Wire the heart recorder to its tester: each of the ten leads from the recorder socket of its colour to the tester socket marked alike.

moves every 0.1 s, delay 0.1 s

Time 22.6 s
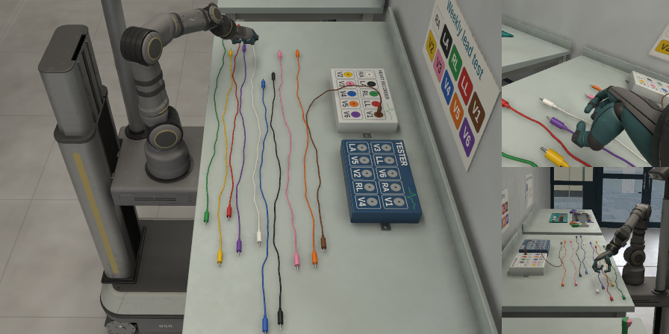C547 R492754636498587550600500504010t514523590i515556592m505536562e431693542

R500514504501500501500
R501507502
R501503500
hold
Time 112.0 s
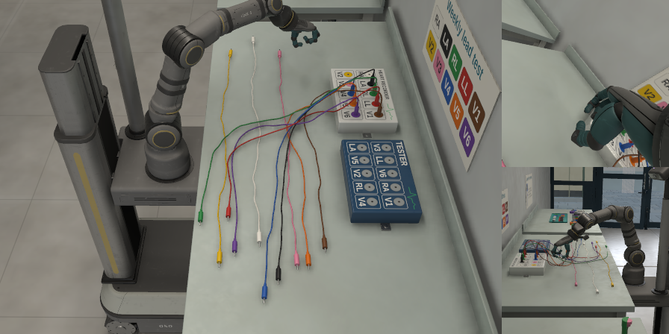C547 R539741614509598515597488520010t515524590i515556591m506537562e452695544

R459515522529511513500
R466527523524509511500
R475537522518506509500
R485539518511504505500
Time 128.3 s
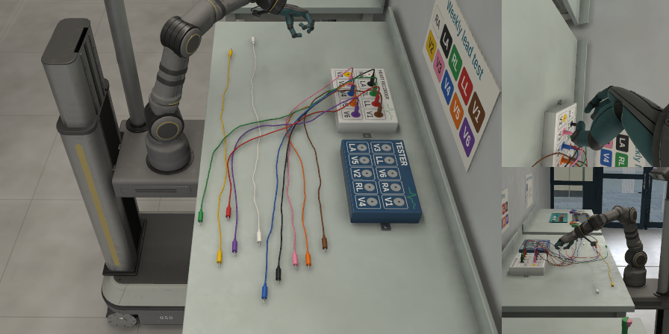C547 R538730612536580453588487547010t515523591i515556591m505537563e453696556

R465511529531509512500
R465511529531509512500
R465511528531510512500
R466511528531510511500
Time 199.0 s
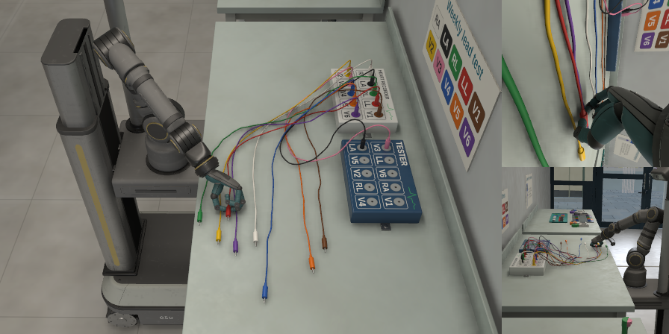C547 R486762462499576435600500498002t515529590i515549592m506537555e411698546

R525463506510504496500t501503499i501495498
R543469510517506493500m500501499
R558475513523509490500t500504498
R568480516527510488500
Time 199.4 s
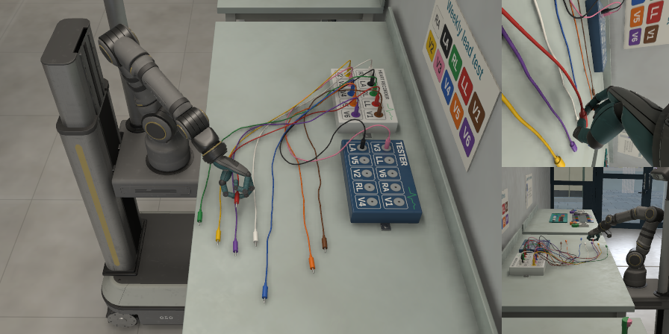C547 R496752466500585447600495492002t515528590i516549592m506538553e418695546

R571483517529511488500t500505498
R572485518530511487500t501506497i501494497
R572486518530511487500t501507497i501493496
R571486518529511487500t501508497i501492496
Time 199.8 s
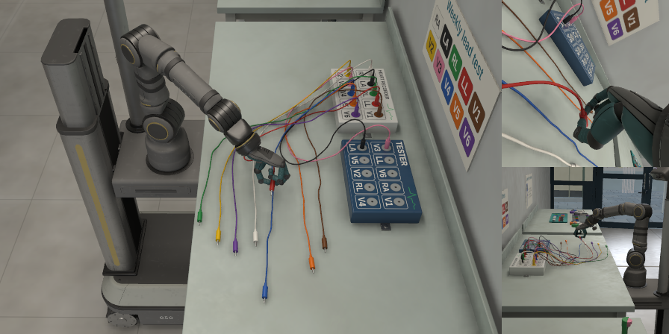C547 R519747472507597477596487476002t515528590i516549592m506538553e434693541

R571486518529511487500t501509496i501491495
R571487517529512487500
R571488517529512487500
R571488517529512487500
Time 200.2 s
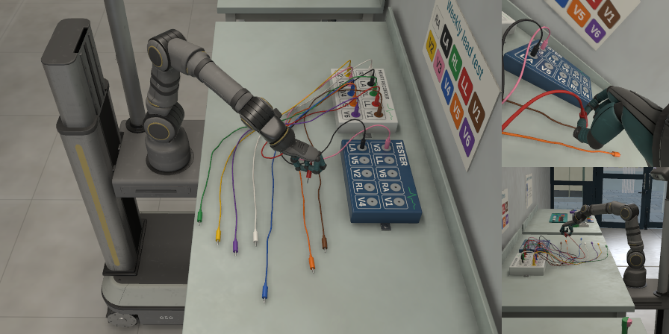C547 R545742480521597511589485457002t515528590i515549592m506538553e452695537

R570488518529511487500
R570488517529511486500
R567491517529511487500
R564494517528511487500
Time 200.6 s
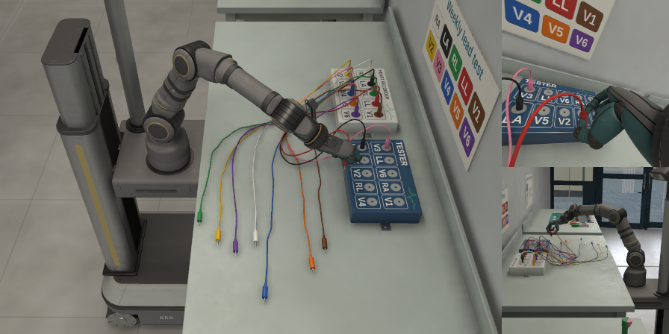C547 R568738487537585537581490443002t515528590i515549592m506538553e467702534

R556501516526511488500
R547509515522510490500
R536516512518508491500
R526519511514506493500
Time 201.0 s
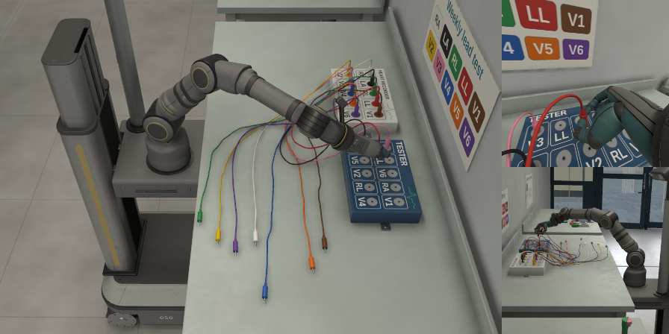C547 R582740492548571551575497434002t515528590i515549592m506538553e476709531

R517517508510504495500t501508496i502492496m500500499
R510512505506503497500t500505497i501495497
R505508502t500504498i500496498
R503504501502501499500m500500501
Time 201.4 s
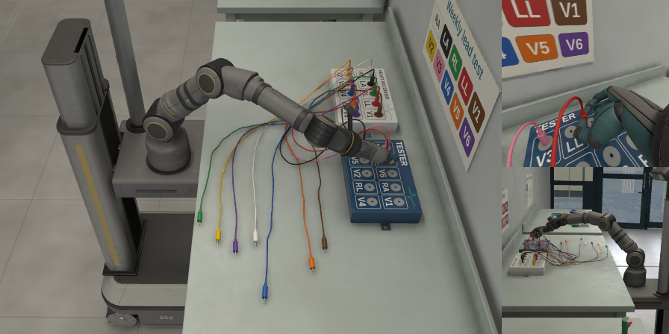C547 R587744494553564555572500431003t515528590i516549592m506538552e478711530

hold
hold
hold
hold
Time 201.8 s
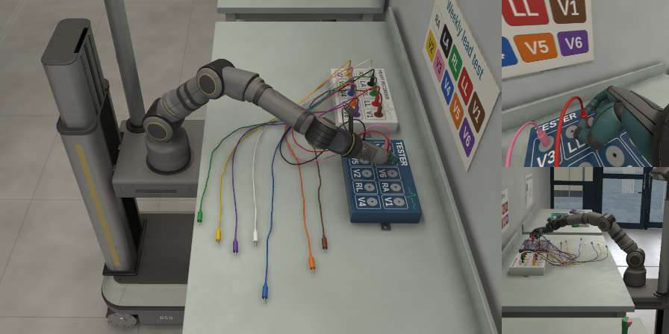C547 R587745495554563556572500430003t514528590i515549592m506538553e478711530

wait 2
R505500507499500500500
R511501513498500500500
R514502517
R513503516498500500500
R509504510
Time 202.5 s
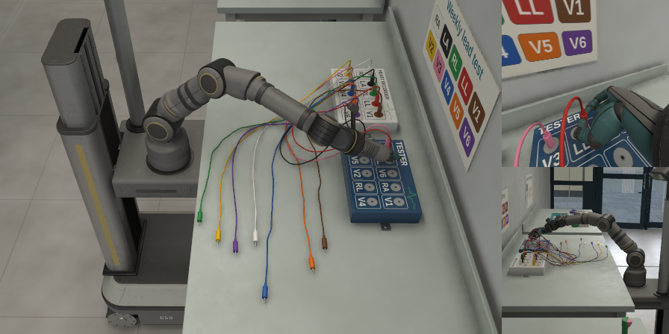C547 R591745499554564555572499430003t514528590i515549592m506538553e479711532

R505505506
R502506502
R500506500
R500505499
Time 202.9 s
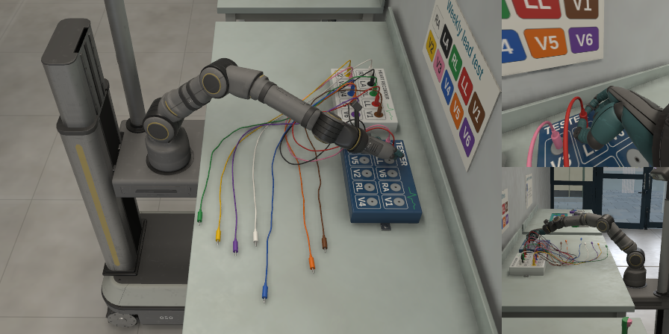C547 R592747500554565554572498430003t514528590i515549592m506538553e480712532

R500505499
R500505500
R500505500
hold
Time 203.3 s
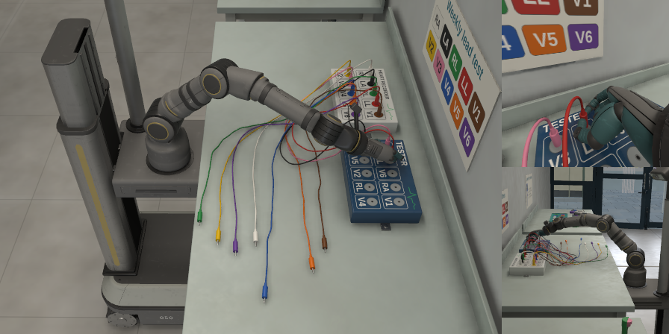C547 R592749500554565554572498430003t514528590i515549592m506538553e480712532

hold
R500501500i501495497
Rt500505498i501494497
Rt500506497i501493496
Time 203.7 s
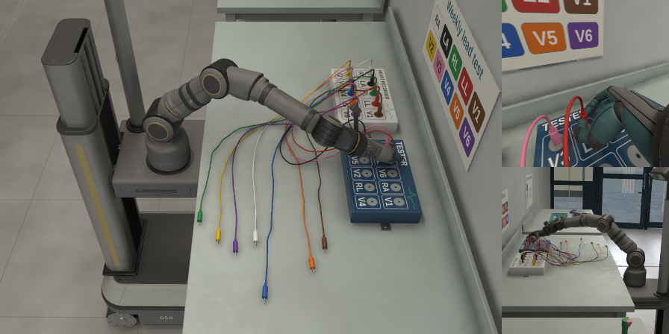C547 R592749500554565554572498430003t515528590i515549592m506538553e480712532

Rt501507497m500500499
Rt501508496i502492495
Rt501509496i502491495
R500502500t502515492i503486491m500500501
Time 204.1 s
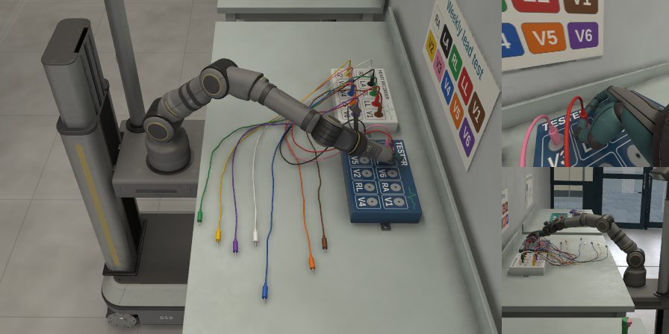C547 R592749500554565554572498430002t515528590i516549592m506538553e480712532

R501503500t502516491i503485490
R501505500t501513493i502487492m499500500
R501507501t501516492i503485491m500500499
R501508501t502518490i504483489
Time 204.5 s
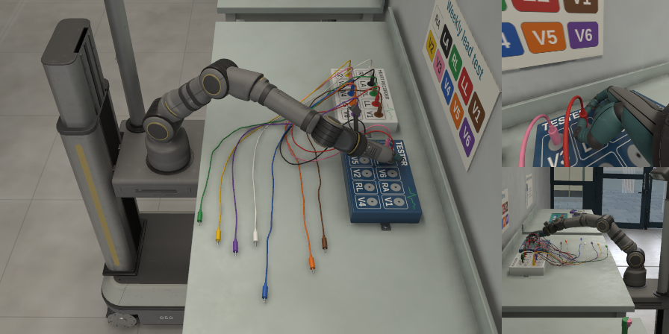C547 R592750500554564554572498430002t515528590i515549592m505538553e480712532

Rt502520488i504482487
R501504500t501511495i502490494
R500501500t500499500i501500500
R501499500i500501500
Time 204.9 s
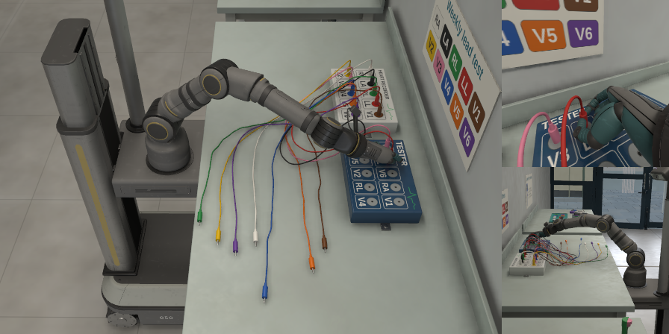C547 R592750500554564554572498430003t515528590i515549592m506538552e480712532

R500496500t500498500i500502500
R500492500t500498500i500502500
R500487499t500498500
R500486499t500504499i500497499m500499510
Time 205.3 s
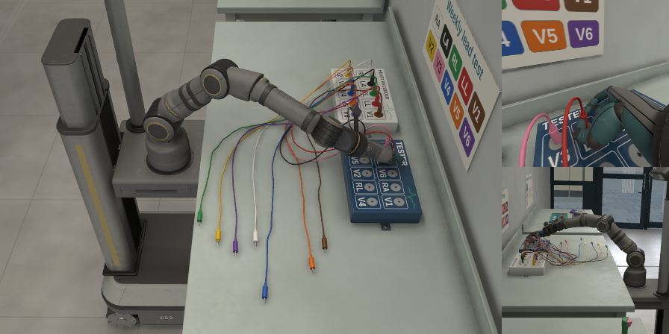C547 R592749500554565554572498430006t515526590i516551592m506538552e480712532

Rt500509497i501492497m500499508
Rt500502500i500499500m500499508
Rt500503499i500497499
Rt501508497i501492496m500500499
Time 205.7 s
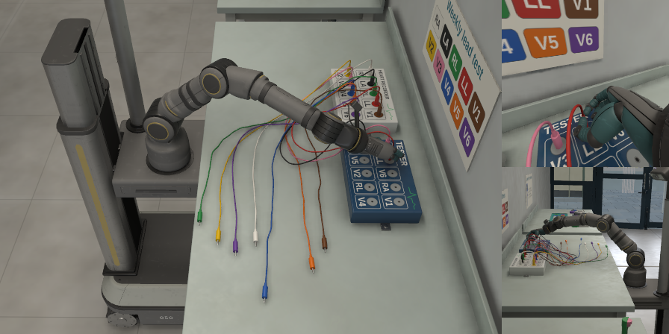C547 R592746500554565554572498430000t515531589i516547591m506536561e480712532

Rt499499501i499502501m500500501
Ri499503501
Rt499498501i499504501
Rt500499501i500501501
R500501500t501504499i501496499m500500499
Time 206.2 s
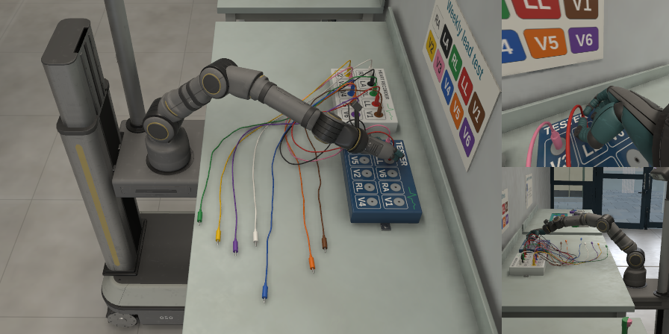C547 R592746500554565554572498430001t514529590i515550592m506536562e480712532

R500503500t500502500i500498500m499500500
R501504500t501506498i501495498m500500499
R501506500t500500501i500500501m500500501
R501508500
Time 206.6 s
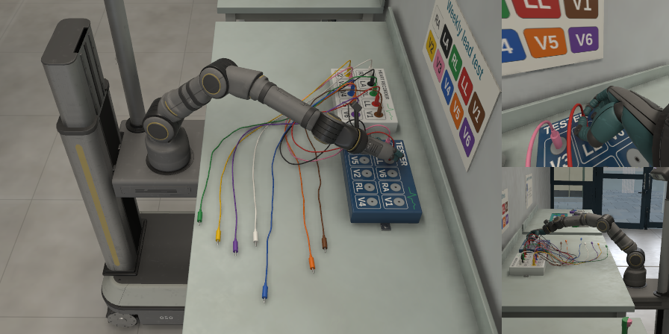C547 R592747500554564554572498430000t516531590i516548592m505536562e480712532

R501510501
R501512501t498500500i499500500
R502513501
R502513501t497500500
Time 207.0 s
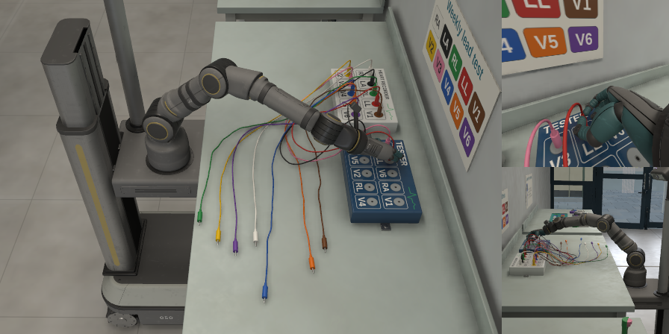C547 R592747500555564554572497430000t516531590i516548591m506536563e480712532

R502513501
Rt499505498i501496499m500500498
R502509501t500510495i502492496m500500497
Rt500513493i502489494
Ri502488494m500500497
